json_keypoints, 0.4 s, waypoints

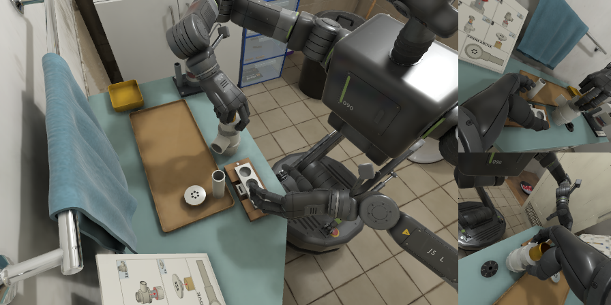R 442 -177 899, -1 0 -100, -33 94 0, 45, tips 10 17 124, 24 77 125, 6 78 125, -10 43 56, -22 42 51. L 456 13 875, 0 -94 -34, -100 0 0, 85, tips 15 3 124, 21 -96 126, 4 -97 126, -13 -97 122, -28 -97 106. Base. Camera 714 182 1392, -35 -45 -82, -82 57 4
{"right": {"points": [443.3, -177.2, 1018.6, 452.8, -208.2, 898.5, 431.1, -146.6, 898.7], "thumb": [10.4, 16.8, 123.9], "index": [24.2, 76.5, 125.4], "middle": [5.5, 77.5, 125.2], "ring": [-10.1, 43.3, 55.8], "little": [-22.1, 42.2, 50.8]}, "left": {"points": [455.1, 125.6, 916.0, 403.0, 12.6, 874.8, 508.3, 13.0, 875.3], "thumb": [15.2, 3.4, 124.3], "index": [21.4, -96.4, 125.6], "middle": [3.9, -97.4, 125.7], "ring": [-12.5, -97.5, 121.8], "little": [-27.7, -97.4, 106.0]}, "base": [0.0, 0.0, 0.000]}

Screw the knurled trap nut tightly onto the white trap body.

{"right": {"points": [442.2, -176.8, 1006.3, 447.6, -202.1, 886.4, 436.0, -153.0, 886.2], "thumb": [16.3, 57.5, 110.1], "index": [21.7, 56.2, 120.8], "middle": [5.4, 56.7, 118.7], "ring": [-10.2, 43.5, 55.7], "little": [-21.7, 42.2, 50.8]}, "left": {"points": [455.3, 125.7, 915.7, 403.1, 12.7, 874.6, 508.4, 13.1, 874.9], "thumb": [15.5, 4.1, 124.3], "index": [21.4, -97.3, 125.6], "middle": [3.9, -97.2, 125.7], "ring": [-12.5, -97.2, 121.7], "little": [-27.4, -97.3, 106.3]}, "base": [0.1, 0.0, 0.000]}
